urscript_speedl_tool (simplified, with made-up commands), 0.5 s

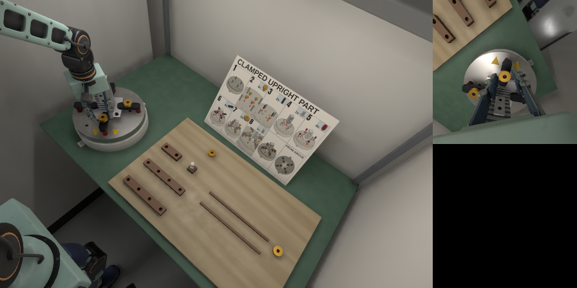R -308 680 534, 0 100 0, -84 0 -53, 39. Base. Camera 821, 10 83 55, 99 -12 0

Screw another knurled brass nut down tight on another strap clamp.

speedl(in_tool([0.001, 0.000, 0.000, 0.00, 0.00, -1.95]), a=5)
rq_move(188)
set_base([0.000, 0.000, 0.000])
